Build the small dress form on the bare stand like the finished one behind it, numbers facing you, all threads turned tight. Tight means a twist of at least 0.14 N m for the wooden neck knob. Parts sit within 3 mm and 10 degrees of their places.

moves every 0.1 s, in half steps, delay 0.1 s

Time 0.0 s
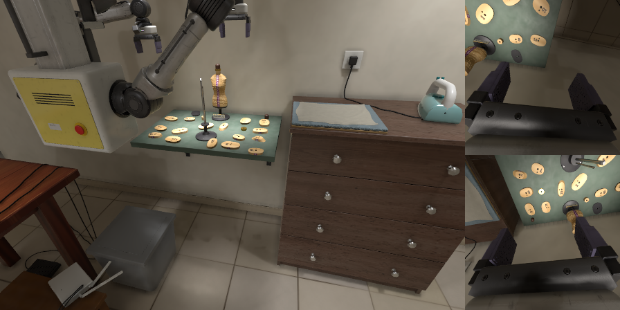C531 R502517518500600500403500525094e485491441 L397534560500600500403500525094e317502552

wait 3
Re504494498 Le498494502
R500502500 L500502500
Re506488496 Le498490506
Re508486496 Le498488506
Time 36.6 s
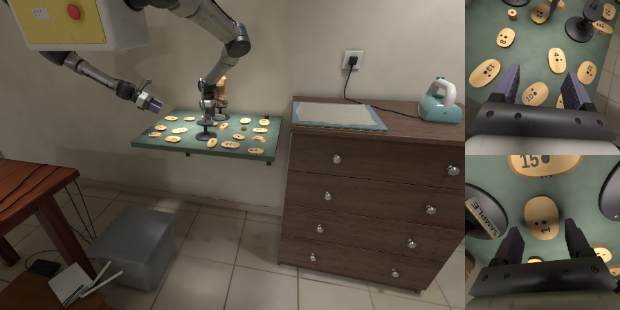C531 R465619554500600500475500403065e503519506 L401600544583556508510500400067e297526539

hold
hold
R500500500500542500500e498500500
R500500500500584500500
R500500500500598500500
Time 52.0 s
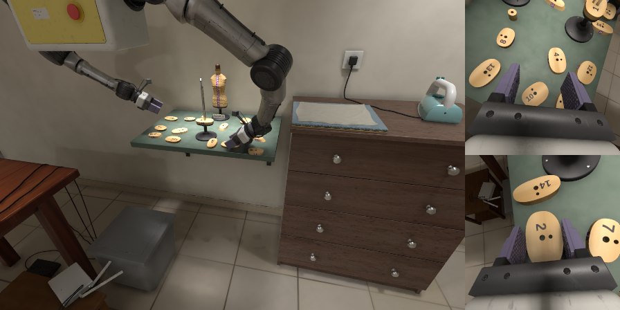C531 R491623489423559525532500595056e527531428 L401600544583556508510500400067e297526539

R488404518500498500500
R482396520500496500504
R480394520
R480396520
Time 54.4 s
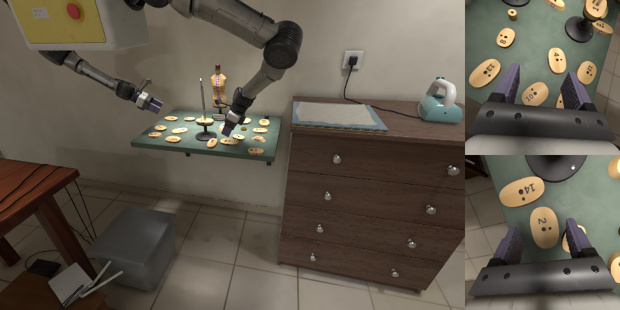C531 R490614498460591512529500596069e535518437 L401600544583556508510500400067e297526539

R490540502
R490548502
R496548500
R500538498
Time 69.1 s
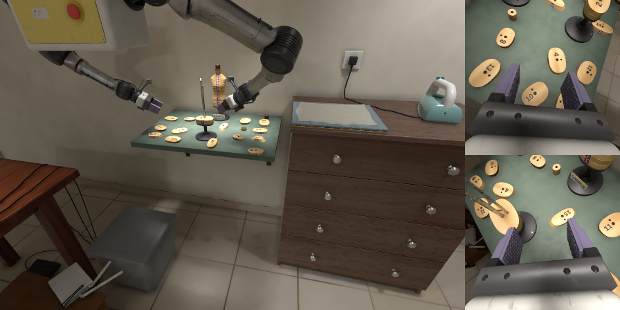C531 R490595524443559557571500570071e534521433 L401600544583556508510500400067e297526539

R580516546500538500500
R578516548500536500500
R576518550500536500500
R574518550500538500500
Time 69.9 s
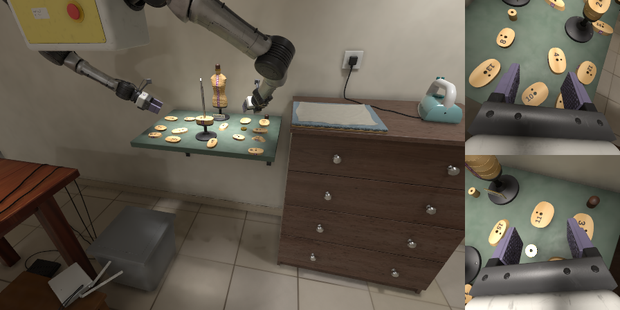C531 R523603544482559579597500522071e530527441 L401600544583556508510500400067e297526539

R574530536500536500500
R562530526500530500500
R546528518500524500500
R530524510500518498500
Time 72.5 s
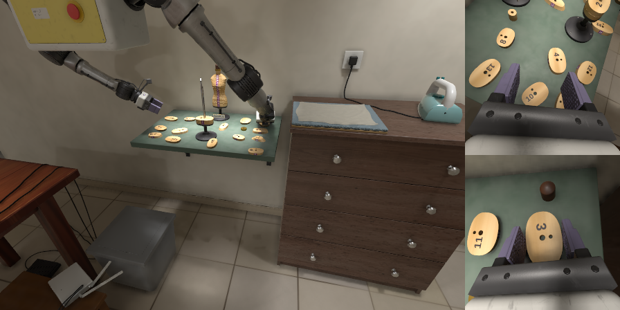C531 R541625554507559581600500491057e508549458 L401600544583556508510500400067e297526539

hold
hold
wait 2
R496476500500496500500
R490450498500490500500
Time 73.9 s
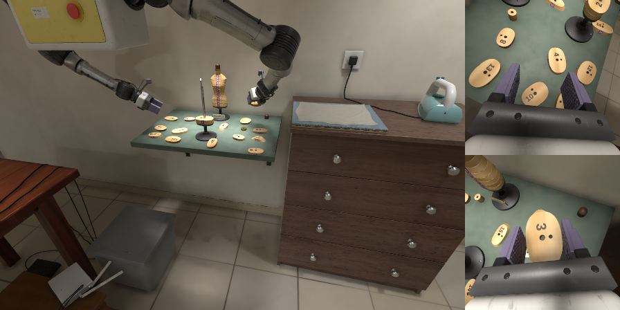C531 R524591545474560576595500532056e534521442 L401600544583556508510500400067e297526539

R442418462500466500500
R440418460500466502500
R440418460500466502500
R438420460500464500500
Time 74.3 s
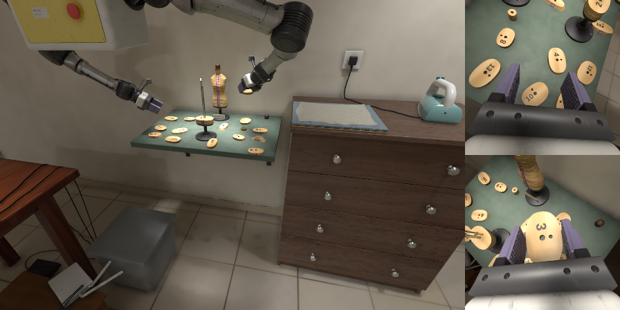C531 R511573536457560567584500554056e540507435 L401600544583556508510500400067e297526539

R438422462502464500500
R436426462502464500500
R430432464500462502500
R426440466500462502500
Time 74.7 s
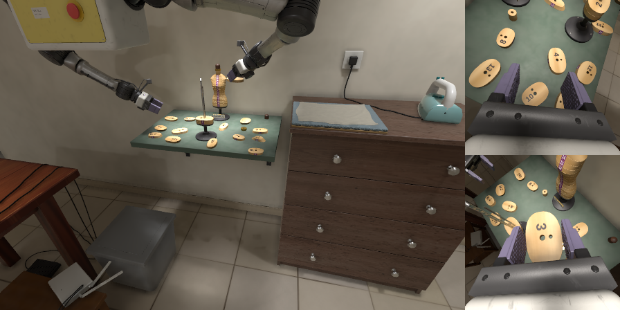C531 R498557527441560554568500574056e542497430 L401600544583556508510500400067e297526539

R418450470502464500500
R412462472502464500500
R406476475500464502500
R406490479500468502500
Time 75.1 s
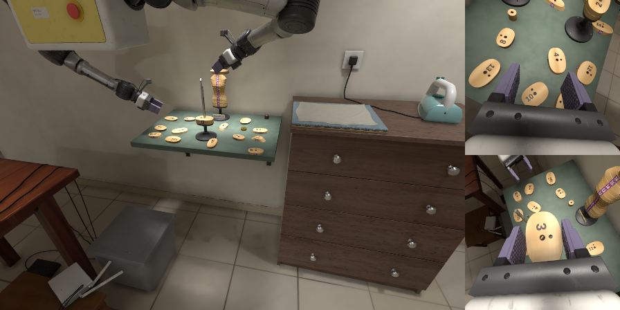C531 R480548521428559537545500589056e543495431 L401600544583556508510500400067e297526539

R416502486500474500500
R434510488500478500500
R456514494500486500500
R474512496500492500500
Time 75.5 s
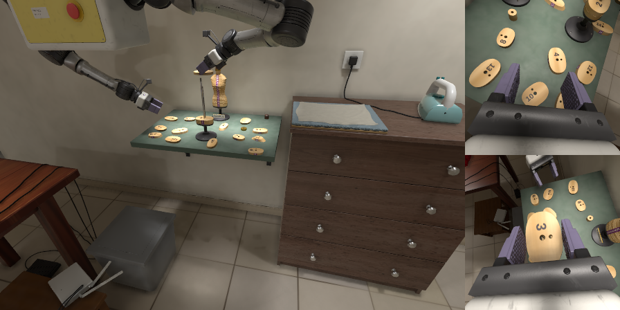C531 R463548518422559522528500596056e541504439 L401600544583556508510500400067e297526539

R488508498
hold
R500500500
hold
R500500500
R500504500
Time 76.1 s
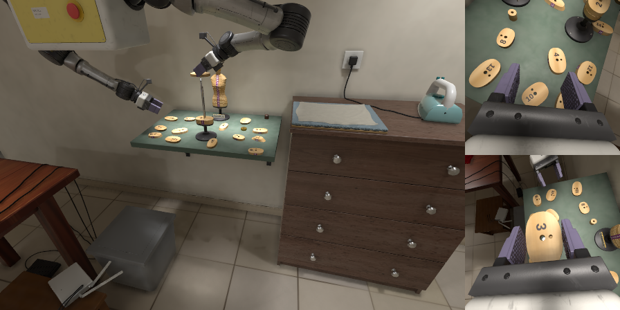C531 R460550518422559521525500597056e540507441 L401600544583556508510500400067e297526539

R500508500
R500512500
R500516500
R500518500
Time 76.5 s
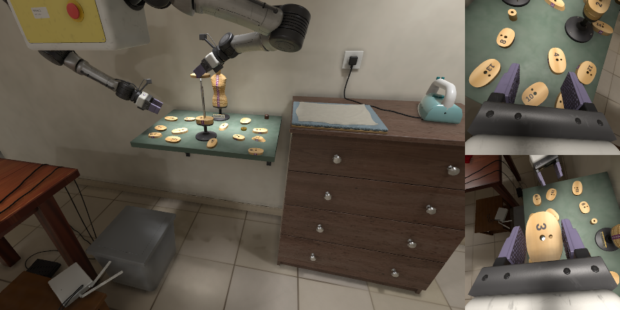C531 R460551518422559521525500597056e540508441 L401600544583556508510500400067e297526539

R500518500
R500518500
R500516500
R500510500
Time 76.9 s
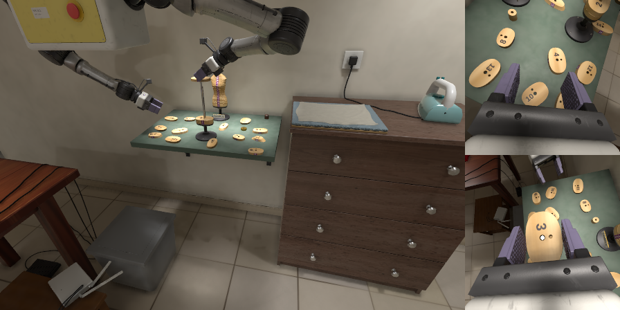C531 R460555518422559521525500597056e539510441 L401600544583556508510500400067e297526539

hold
hold
hold
R500520500
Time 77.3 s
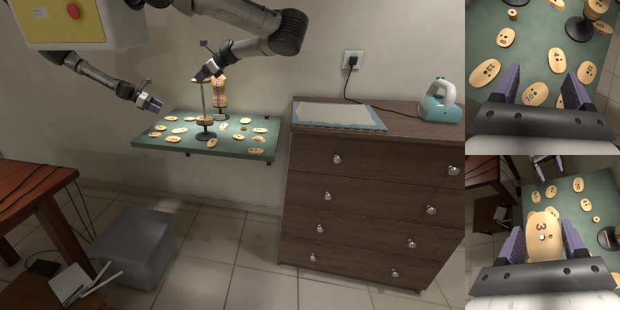C531 R460557518422559521526500597056e539510441 L401600544583556508510500400067e297526539

R500542500
R500562500
R500574500e486532506
R500586500e482538508
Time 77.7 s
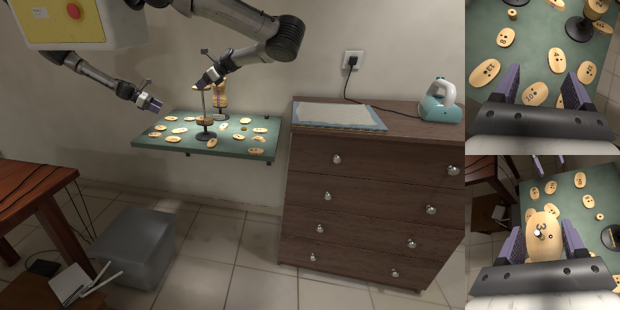C531 R460567518422559520525500597056e537514441 L401600544583556508510500400067e297526539

R500592500e478544506
R500592500e474546506
R500588500
R502576500
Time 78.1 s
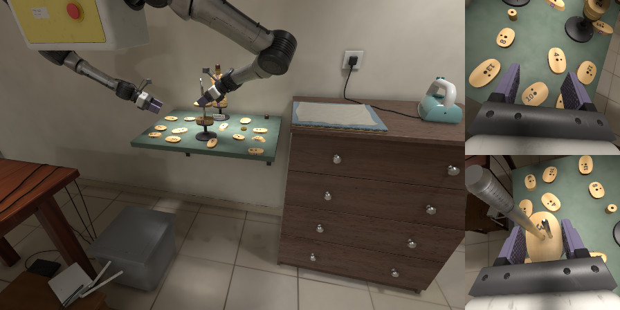C531 R460587518422559520525500597056e532524443 L401600544583556508510500400067e297526539

R500564498
R500546500
R500530500500500500511
R502514500
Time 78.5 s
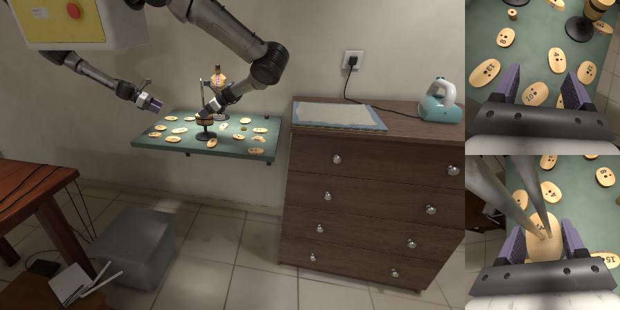C531 R460599518422559521525500597056e527532444 L401600544583556508510500400067e297526539

hold
hold
hold
hold
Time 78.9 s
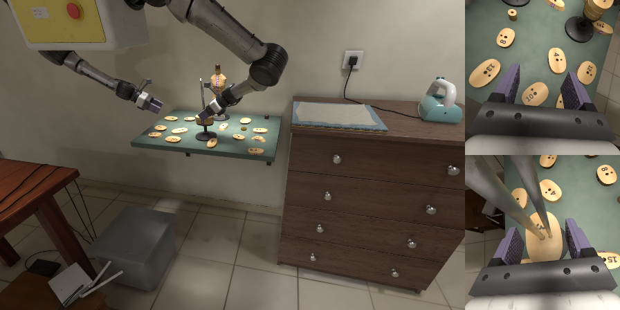C531 R461600518422559521525500597067e526533444 L401600544583556508510500400067e297526539

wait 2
R522490494 L494484514500506498500
R546476488 L488466528502512498500
R562456482500502500500 L484450546502516496500
R562440480500504500500 L480442558500522494500
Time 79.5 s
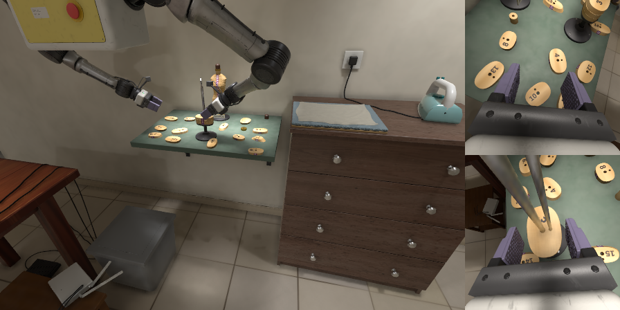C531 R465598516422559521525500597067e529530441 L400596547583555505505500400067e296523540

R540432480500504498500 L474446568500526492500
R516432484500504500500 L472456572500528492500
R502448490500504500500 L474470564498526494500
R498466492 L480480554498522494500
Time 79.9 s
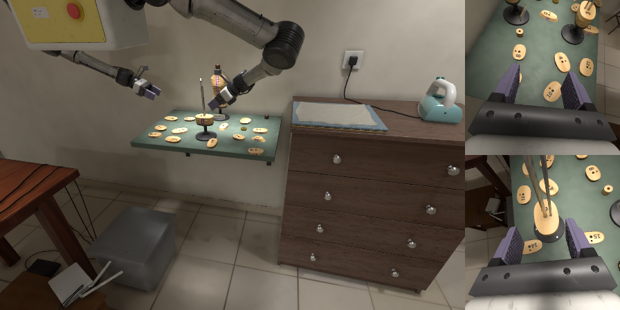C531 R474584512423559523528500596067e536517435 L395585561586550489487500401067e292516542

R498484496 L486488538498516496500
L490494524500510496500
R500500500 L496498512
hold
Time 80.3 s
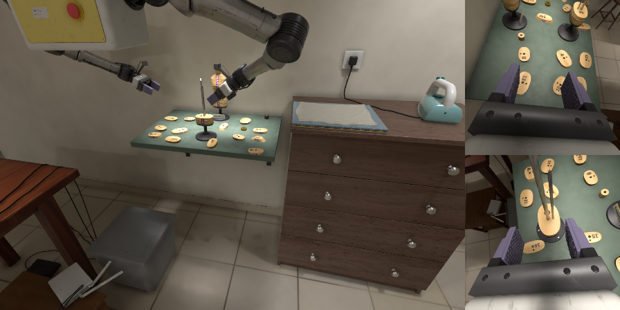C531 R474579511423560524529500596067e537514433 L392582570585547478475500403067e294516543

hold
hold
hold
B500495500
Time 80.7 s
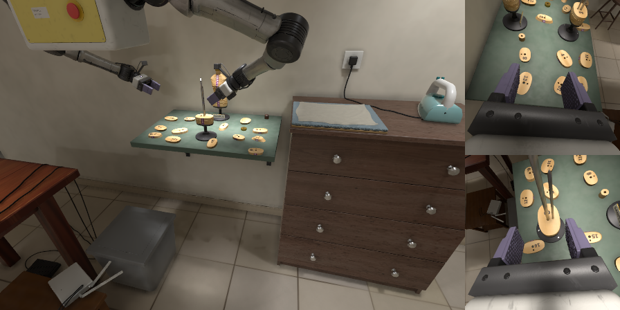C531 R474579511423560524529500596067e537514433 L392582570585547477474500403067e294516543

B500486500
B500476500
L506500498 B500466500
B500458500
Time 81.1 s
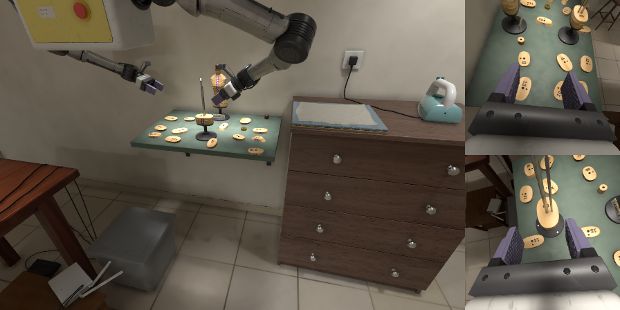C531 R481579509423560524529500596067e542514432 L398582569585547478474500403067e300516542

B500450500
B500444500
B500439500
B501435500
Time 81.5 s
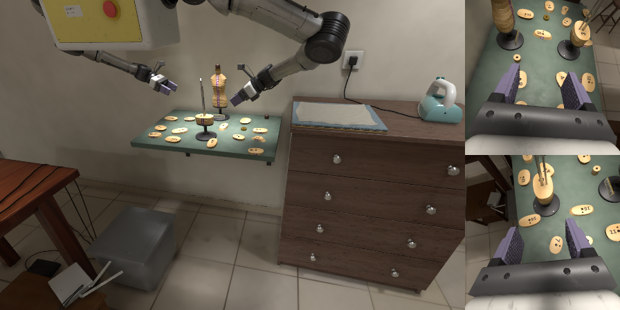C531 R503579504423560524529500596067e563514427 L420582563585547478474500403067e320516536

B501433500
B500432500
B500433500
B500435500
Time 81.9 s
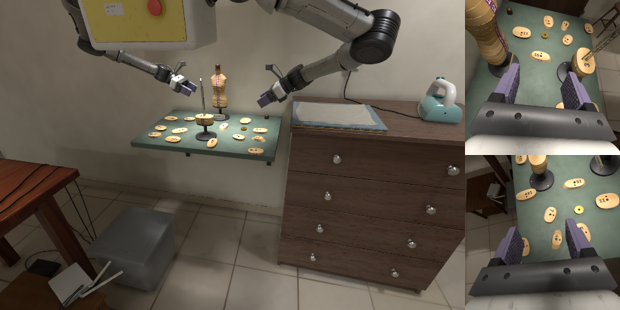C531 R531579496423560524529500596067e591514419 L449582555585547478474500403067e348516529

B500438500
B500444500
B500451500
B500458500
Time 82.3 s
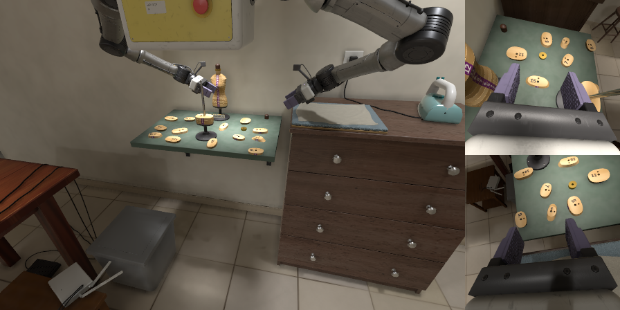C531 R557579489423560524529500596067e617514412 L475582549585547477474500403067e374516522

B500466500
B500475500
B500485500
hold
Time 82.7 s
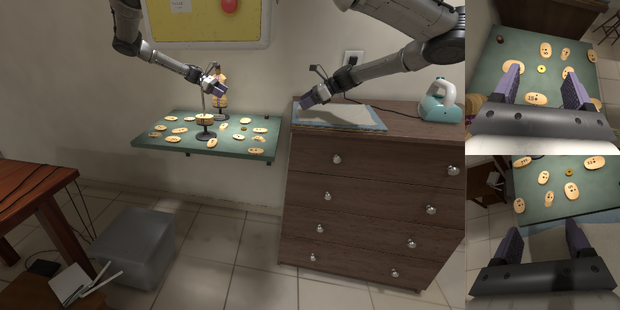C531 R570579486423560524529500596067e632514408 L488582545585547478474500403067e389516518

hold
hold
hold
hold
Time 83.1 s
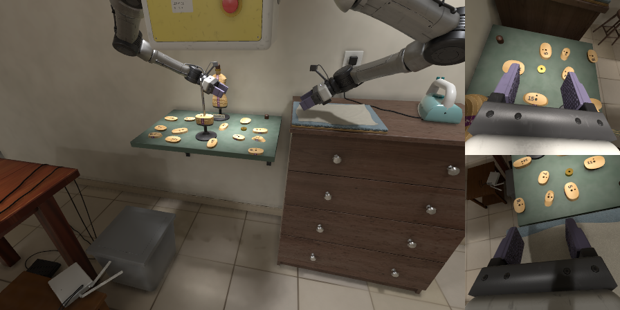C531 R570579486423559524529500596067e633514408 L487582545585547478474500403067e390516518

hold
hold
L492508506500490502504
L486514512500480502500
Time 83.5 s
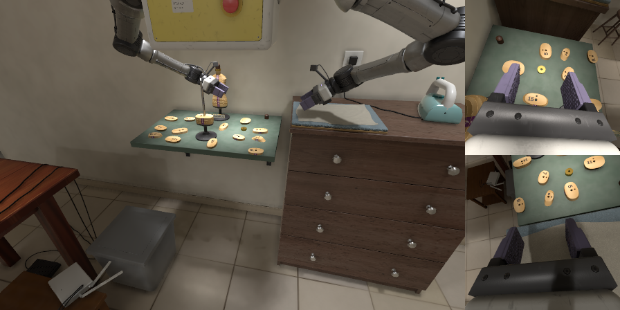C531 R570579486423560524529500596067e633514408 L488582545585547478475500403067e390516518

L488512508
L492506504500492500500
L488512512500484502500
L476522518500470506500
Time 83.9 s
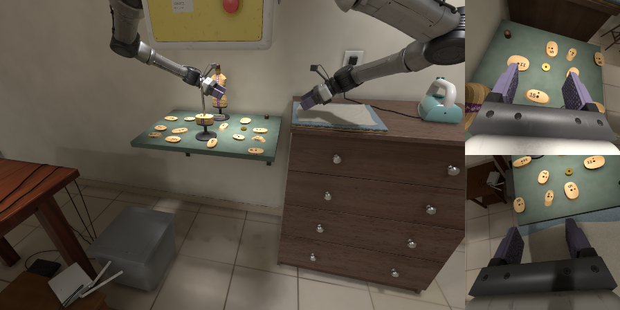C531 R570579486423560524529500596067e633514408 L485584547587548488486500401071e388517516

L468526520500464508500
L466524522500464510500
L466522524498464512500
L468520522498464512500
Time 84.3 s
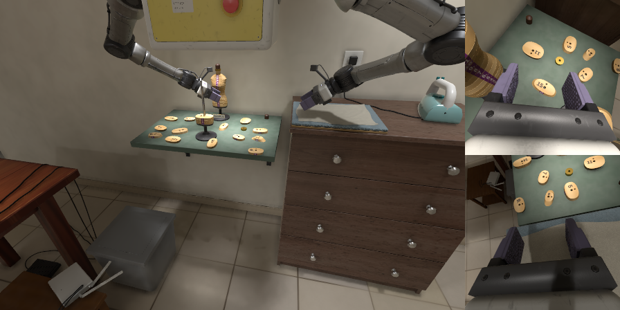C531 R570579486423560524529500596067e633514408 L479590552584554510512500401071e384518513

L468518520498464512500
L470516518496464514500
L470514516494464514500
L472512514494466514500
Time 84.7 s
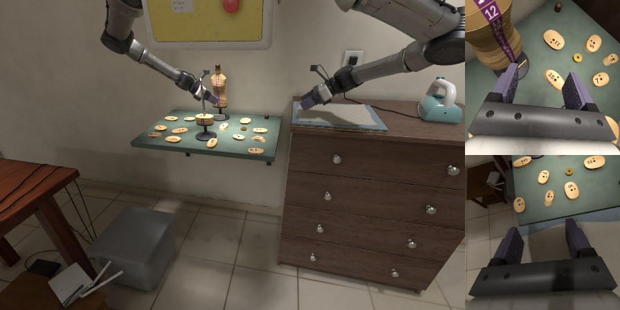C531 R570579486423560524529500596067e633514408 L472594556573562530539500408071e382513514

L472514510492466514500
L472512508490466514500e516468524
L472508506490466516500e518470524
L476508504488468516500
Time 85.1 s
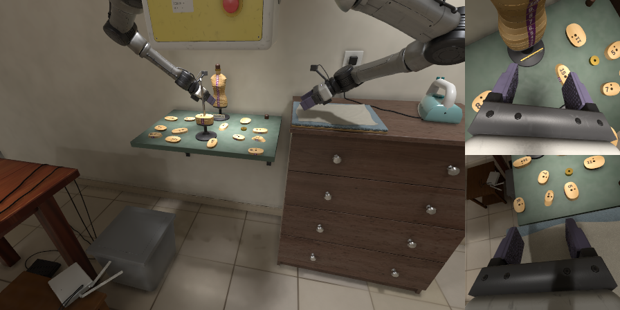C531 R570579486423560524529500596067e633514408 L465596558556571543561499421071e385506520

L478506502486468514500
L478504500486466512500e516484514
L480502494486466512500e508494506
L480502492486468510500e498502498
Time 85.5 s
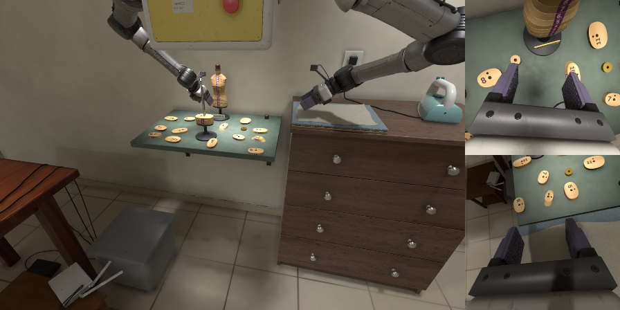C531 R570579486423560524529500596067e633514408 L460597559537580547579500439071e389500524

L480500492486468508500e496506496
L480498490486466508500
L482496488486466508500
L484496490486466506500
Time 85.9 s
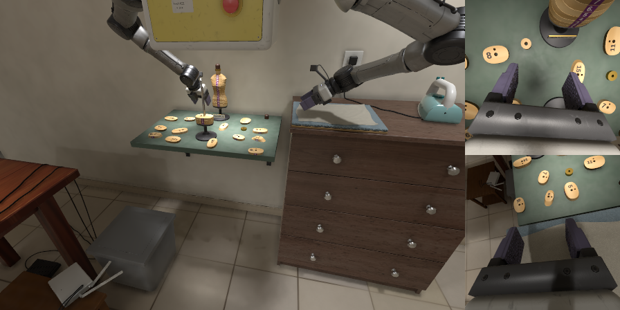C531 R570579486423560524529500596067e633514408 L456597557519587545592500460071e389500524

L482496488486464504500
L482496486488464502500
L482496486490466502500
L484496486490468502500
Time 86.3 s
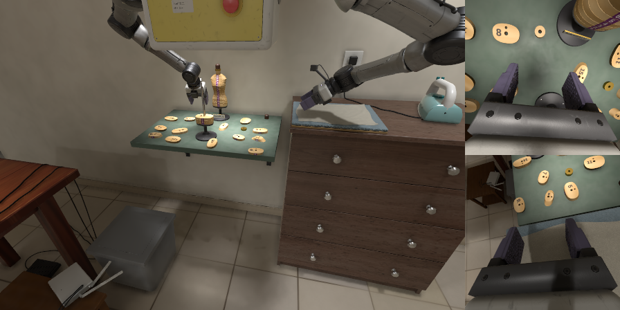C531 R570579486423560524529500596067e633514408 L452596554506591540599500486071e389500524

L486494488492472500500
L490496492496480500500
L494500496498490500500
hold
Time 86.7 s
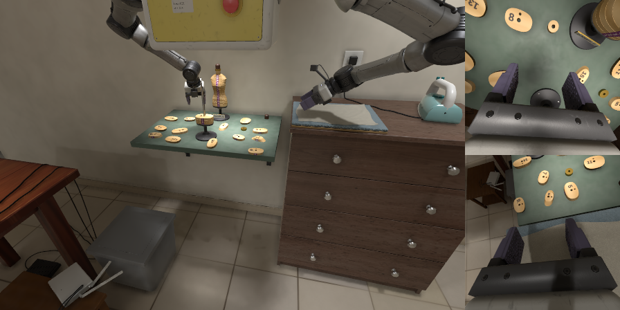C531 R570579486423560524529500596067e633514408 L449595552498593536600500504071e388500523

hold
L496498498500490500500
L490496492498480500500
L486494488496472500500
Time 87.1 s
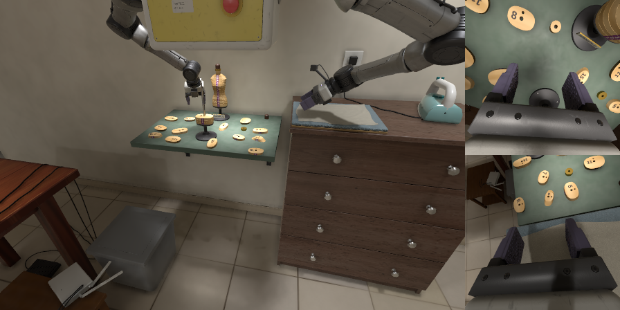C531 R570579486423560524529500596067e633514408 L449595551496594535600500510071e388500523

L482496488496466500500
L482496488498464500500
L482496488498464500500
L484496488500464500500
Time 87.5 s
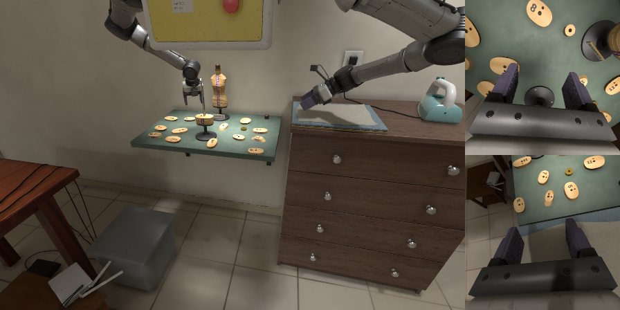C531 R570579486423560524529500596067e633514408 L445594548488594531594500535071e386501522

L486496490502462500500
L484498490502462500500
L484500492502464502500
L484500494504464504500
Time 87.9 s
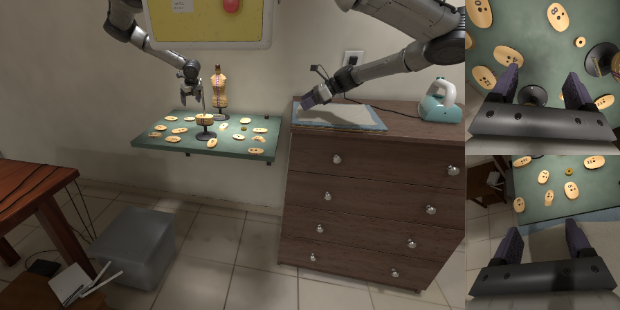C531 R570579486423560524529500596067e633514408 L441593546480594528580500559071e385503521

L486500496504464504500
L486502496504464506500
L486502496506464506500e512504506
L488502496506466508500e512506506
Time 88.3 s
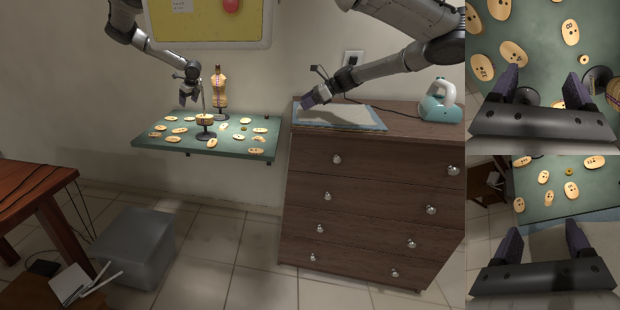C531 R570579486423560524529500596067e633514408 L438593545469592524561500579071e386505520

L486502498504466508500e510510502
L484502496504464510500e510512502
L484502496504464510500e510510502
L484502498504466510500
